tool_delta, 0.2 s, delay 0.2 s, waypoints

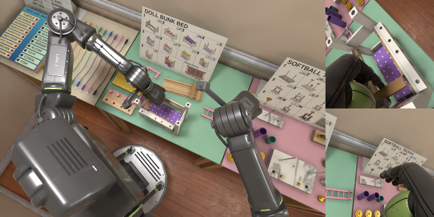R 211 623 194, 0 100 0, 75 0 66, 96, tips 15 -12 123, 21 106 124, 4 106 125, -13 107 122, -28 104 102. L -58 881 327, -23 94 27, -85 -33 42, 7, tips 16 -31 124, 16 -61 126, 6 -45 63, -10 -43 56, -22 -41 51. Base. Camera 1829, -1 95 31, 100 1 0

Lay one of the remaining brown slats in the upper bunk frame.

R499500500500500500500 L499496509500500500493t501489497i501511496m500500500r500500500l501501501 B500500500
